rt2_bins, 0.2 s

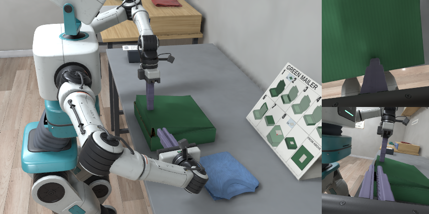R 326 -267 150, -9 100 -3, 100 9 -1, 7. L 342 -27 115, 0 -14 -99, 4 -99 14, 0. Base. Camera 40 -1216 824, 24 83 -50, 96 -26 3

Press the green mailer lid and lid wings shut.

0 128 128 128 128 128 128 238 128 128 124 128 128 128 254 128 128 128
